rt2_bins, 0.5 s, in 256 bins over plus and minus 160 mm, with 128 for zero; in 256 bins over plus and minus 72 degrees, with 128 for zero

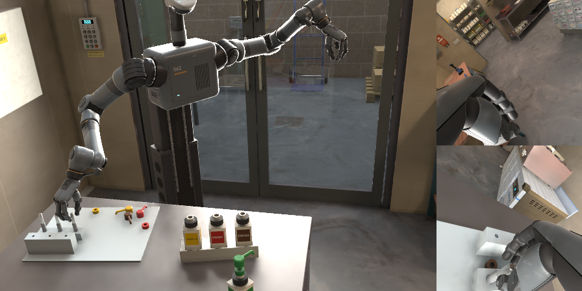R 209 -623 982, 0 0 -100, 35 -94 0, 24, tips 17 26 124, 25 66 125, 6 67 124, -13 40 67. L 427 538 1379, 0 0 -100, -90 -44 0, 5, tips 17 -36 124, 24 -57 125, 6 -57 125, -13 -40 67. Base. Camera 1709 -929 1906, -75 49 -43, 57 82 -7

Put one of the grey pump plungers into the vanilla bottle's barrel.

0 128 128 128 128 128 128 241 128 132 128 127 122 128 128 123 128 128 128 128 128 128 128 128 128 128 242 128 128 128 128 128 128 128 128 128 128 128 128 128 128 128
